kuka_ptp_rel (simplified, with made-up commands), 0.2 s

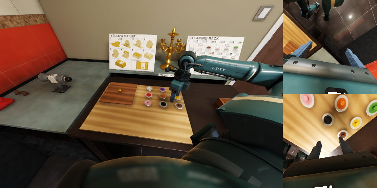R joints 93 89 -92 122 -90 91 14, 337 -391 122, 0 0 -100, 33 -94 0, 57. L joints 4 136 40 113 150 -100 45, 263 236 419, 0 0 -100, 0 100 0, 110. Torso joints 329. Base. Head -30 42. Camera 102 -41 484, 64 -37 -67, -50 -87 0

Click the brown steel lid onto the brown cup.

R: PTP_REL {A1 0.05, A2 0.13, A3 0.05, A4 0.20, A5 0.01, A6 0.05, A7 0.06}
L: PTP_REL {A1 0.21, A2 -0.13, A3 0.00, A4 0.12, A5 0.04, A6 -0.07, A7 0.07}
SET_base({forward 40.6, left 2.4, turn_left -5.99})
